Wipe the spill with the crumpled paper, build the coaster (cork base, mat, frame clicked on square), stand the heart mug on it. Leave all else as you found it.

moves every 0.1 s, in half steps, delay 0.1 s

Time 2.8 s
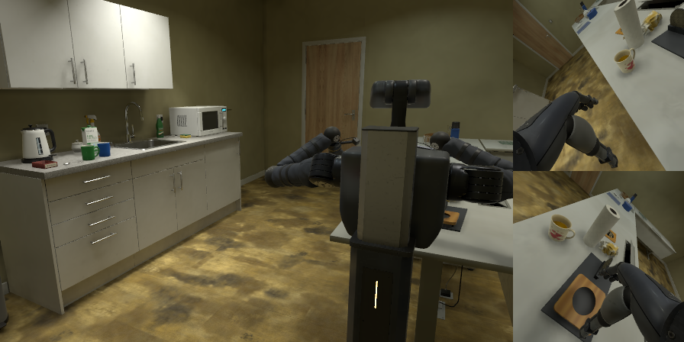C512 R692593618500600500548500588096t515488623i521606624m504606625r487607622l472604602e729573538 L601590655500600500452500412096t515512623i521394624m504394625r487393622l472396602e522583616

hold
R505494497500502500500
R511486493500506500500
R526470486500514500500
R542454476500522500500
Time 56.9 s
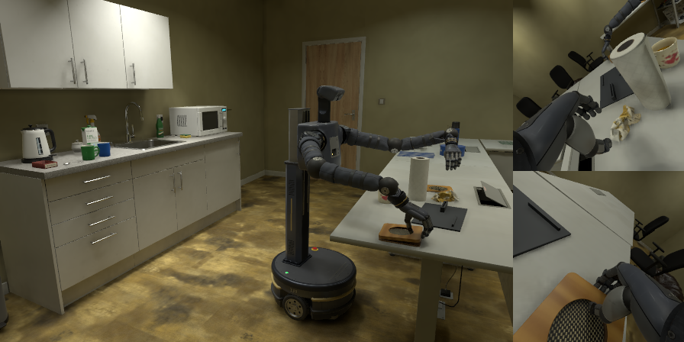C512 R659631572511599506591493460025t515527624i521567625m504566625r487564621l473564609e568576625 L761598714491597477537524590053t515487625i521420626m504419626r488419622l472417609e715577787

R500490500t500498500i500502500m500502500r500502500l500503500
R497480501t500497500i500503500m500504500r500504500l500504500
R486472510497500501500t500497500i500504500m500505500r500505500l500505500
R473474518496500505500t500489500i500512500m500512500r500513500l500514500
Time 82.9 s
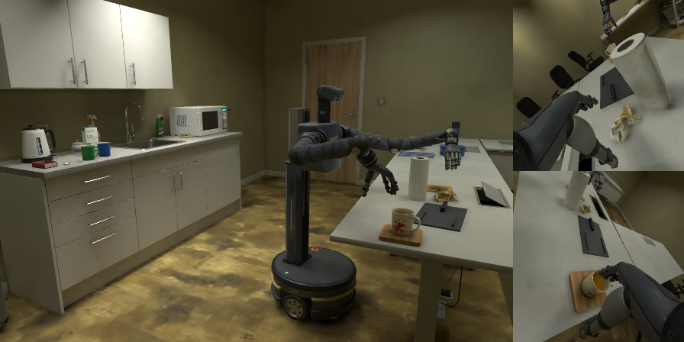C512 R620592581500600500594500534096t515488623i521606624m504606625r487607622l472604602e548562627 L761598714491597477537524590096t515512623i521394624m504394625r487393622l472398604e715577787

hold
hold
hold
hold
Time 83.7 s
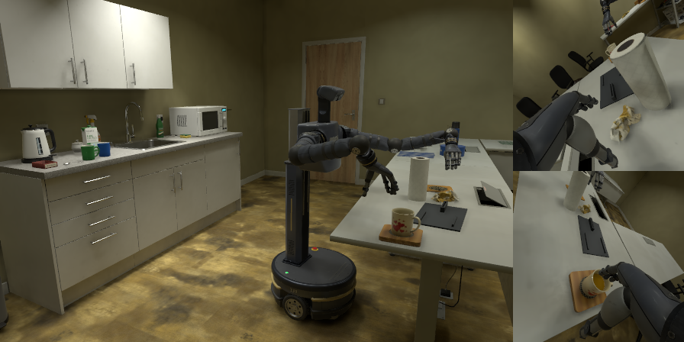C512 R620592581500600500594500534096t515488623i521606624m504606625r487607622l472604602e548562627 L761598714491597477537524590096t515512623i521394624m504394625r487393622l472398604e715577787

hold
hold
hold
hold
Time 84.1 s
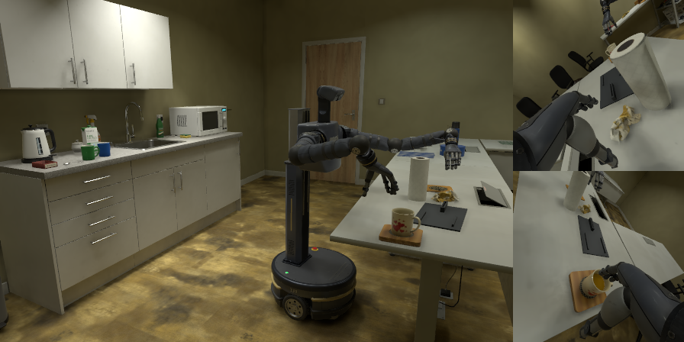C512 R620592581500600500594500534096t515488623i521606624m504606625r487607622l472604602e548562627 L761598714491597477537524590096t515512623i521394624m504394625r487393622l472398604e715577787

hold
hold
hold
hold
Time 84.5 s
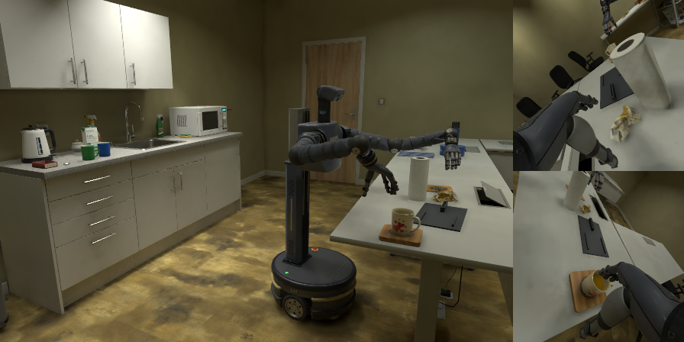C512 R620592581500600500594500534096t515488623i521606624m504606625r487607622l472604602e548562627 L761598714491597477537524590096t515512623i521394624m504394625r487393622l472398604e715577787

hold
hold
hold
hold
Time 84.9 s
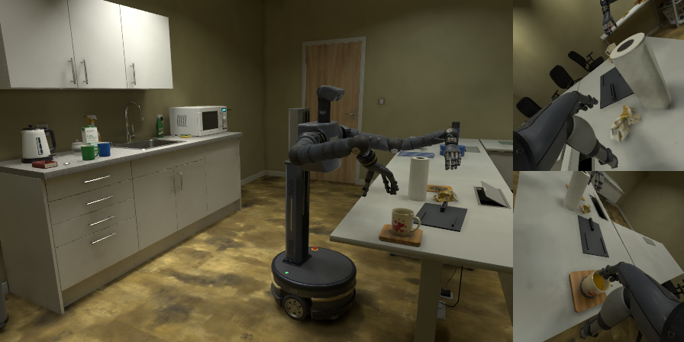C512 R620592581500600500594500534096t515488623i521606624m504606625r487607622l472604602e548562627 L761598714491597477537524590096t515512623i521394624m504394625r487393622l472398604e715577787

hold
hold
hold
hold
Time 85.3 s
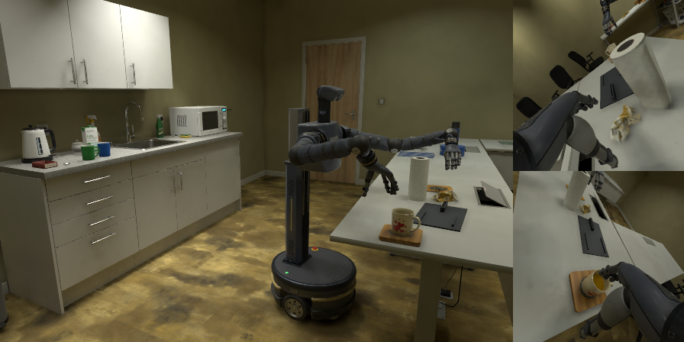C512 R620592581500600500594500534096t515488623i521606624m504606625r487607622l472604602e548562627 L761598714491597477537524590096t515512623i521394624m504394625r487393622l472398604e715577787

hold
hold
hold
hold
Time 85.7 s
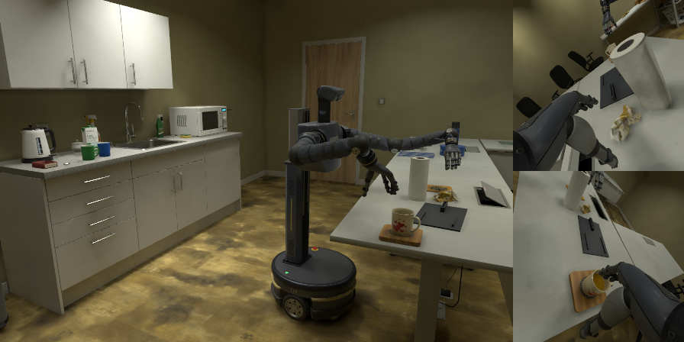C512 R620592581500600500594500534096t515488623i521606624m504606625r487607622l472604602e548562627 L761598714491597477537524590096t515512623i521394624m504394625r487393622l472398604e715577787

hold
hold
hold
hold
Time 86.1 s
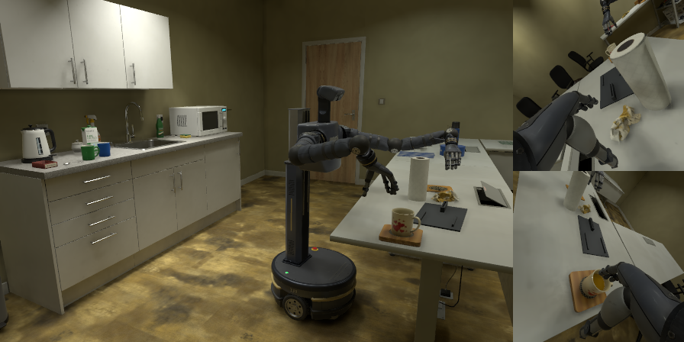C512 R620592581500600500594500534096t515488623i521606624m504606625r487607622l472604602e548562627 L761598714491597477537524590096t515512623i521394624m504394625r487393622l472398604e715577787

hold
hold
hold
hold
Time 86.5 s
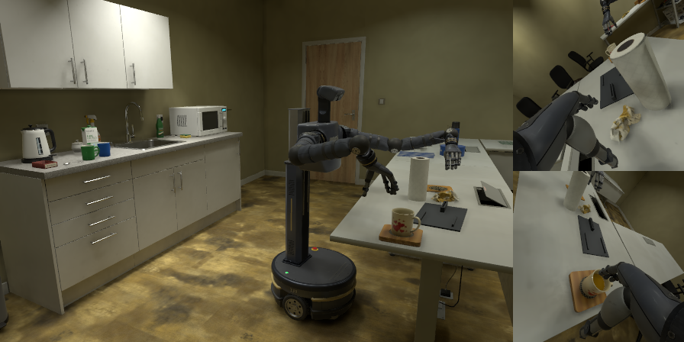C512 R620592581500600500594500534096t515488623i521606624m504606625r487607622l472604602e548562627 L761598714491597477537524590096t515512623i521394624m504394625r487393622l472398604e715577787

hold
hold
hold
hold
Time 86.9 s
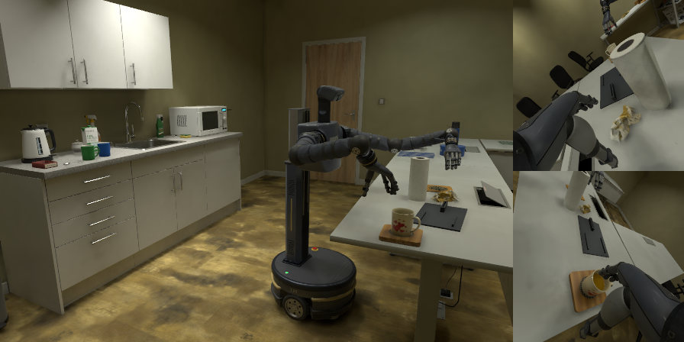C512 R620592581500600500594500534096t515488623i521606624m504606625r487607622l472604602e548562627 L761598714491597477537524590096t515512623i521394624m504394625r487393622l472398604e715577787

hold
hold
hold
hold
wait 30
done
